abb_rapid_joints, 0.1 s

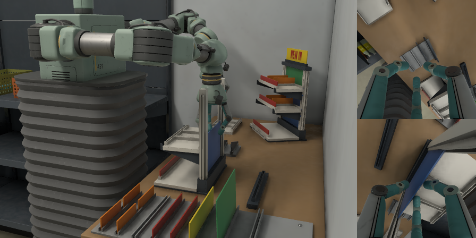R joints 91 14 -98 95 -122 98 52, 484 -4 928, 3 0 -100, -100 0 -3, 36, tips 0 -26 146, 22 13 146, -22 13 147. L joints 116 66 -124 131 -123 83 40, 405 319 959, 18 0 -98, 98 0 18, 36, tips 0 26 146, 23 -13 146, -22 -13 147. Torso joints 380. Base. Camera 784 -1091 1260, -34 90 -25, 93 36 0
T_ROB_R: MoveAbsJ [90.8,13.8,-98.1,95.3,-121.8,97.9,52.1], vmax, fine, tool0;
T_ROB_R: g_MoveTo 35.8;
T_ROB_R: Set_thumb [0.0,-26.4,146.4];
T_ROB_R: Set_index [22.0,12.6,146.2];
T_ROB_R: Set_middle [-22.2,13.3,146.7];
T_ROB_L: MoveAbsJ [115.9,65.8,-124.5,130.8,-123.2,83.4,40.5], vmax, fine, tool0;
T_ROB_L: g_MoveTo 35.9;
T_ROB_L: Set_thumb [0.0,25.7,146.2];
T_ROB_L: Set_index [22.7,-13.3,146.4];
T_ROB_L: Set_middle [-22.4,-12.8,146.6];
Set_torso [379.9];
Set_base [0.0,0.0,0.0];

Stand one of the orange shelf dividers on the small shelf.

T_ROB_R: MoveAbsJ [91.8,13.9,-97.7,95.7,-121.1,98.6,51.9], vmax, fine, tool0;
T_ROB_R: g_MoveTo 36.5;
T_ROB_R: Set_thumb [0.0,-26.8,145.7];
T_ROB_R: Set_index [22.7,13.2,146.5];
T_ROB_R: Set_middle [-22.9,13.7,146.0];
T_ROB_L: g_MoveTo 36.3;
T_ROB_L: Set_index [23.1,-13.3,146.5];
T_ROB_L: Set_middle [-22.6,-12.8,146.6];
